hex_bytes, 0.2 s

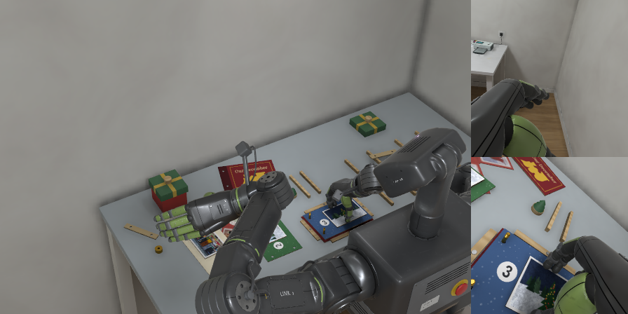R 302 1423 1445, 0 100 -1, -49 1 87, 57, tips 14 8 125, 23 79 125, 6 81 125, -11 43 56, -22 42 52. L -123 1035 1051, -60 62 50, 73 17 67, 96, tips 15 12 123, 21 -106 124, 4 -106 125, -13 -107 122, -28 -104 102. Base. Camera 2250, 0 64 77, 100 0 0

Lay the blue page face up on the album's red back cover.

8068028238008008008E1800800800800800800800800800800800800800800800800800800800800800000800800800800800800800800800800800800800800800800800800
